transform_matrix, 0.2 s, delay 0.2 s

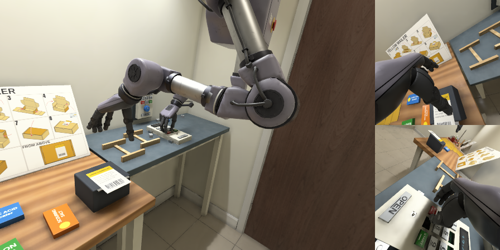R 328 -159 48, -1 2 -100, 18 98 2, 34, tips 15 23 124, 23 72 125, 5 72 125, -11 41 62, -27 37 57. L 260 300 188, 0 0 -100, -100 0 0, 96, tips 15 12 123, 26 -105 124, 5 -106 125, -16 -106 122, -40 -102 103. Base. Camera -168 744 443, 37 -87 -32, -89 -43 13
right matrix: -0.983 0.183 -0.006 0.328 0.183 0.983 0.021 -0.159 0.010 0.020 -1.000 0.048; gripper: 0.034; thumb: 0.015 0.023 0.124; index: 0.023 0.072 0.125; middle: 0.005 0.072 0.125; ring: -0.011 0.041 0.062; little: -0.027 0.037 0.057
left matrix: 0.000 -1.000 0.000 0.260 -1.000 0.000 0.000 0.300 0.000 0.000 -1.000 0.188; gripper: 0.096; thumb: 0.015 0.012 0.123; index: 0.026 -0.105 0.124; middle: 0.005 -0.106 0.125; ring: -0.016 -0.106 0.122; little: -0.040 -0.102 0.103
base: 0.000 0.000 0.000

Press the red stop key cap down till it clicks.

right matrix: -0.983 0.183 -0.008 0.328 0.183 0.983 0.020 -0.158 0.011 0.018 -1.000 0.050; gripper: 0.030; thumb: 0.015 0.025 0.124; index: 0.023 0.070 0.125; middle: 0.005 0.069 0.125; ring: -0.011 0.040 0.065; little: -0.027 0.037 0.059
left matrix: 0.000 -1.000 -0.001 0.260 -1.000 0.000 0.000 0.300 0.000 0.001 -1.000 0.188
